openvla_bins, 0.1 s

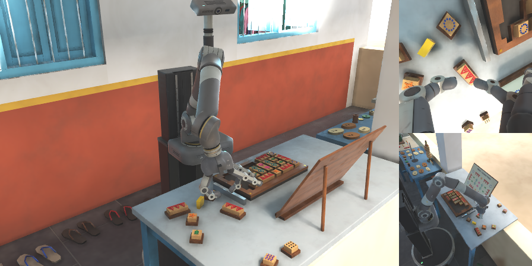R 94 221 1337, 26 87 41, 94 -33 10, 33, tips 0 -29 157, 30 124 157, 0 27 160, -30 125 157. Base. Camera 1652, -2 -93 -36

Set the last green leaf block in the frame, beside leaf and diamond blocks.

116 135 111 128 137 132 55 128 128 128 128 128 128 128 128 128 128 128 128 128 128 128
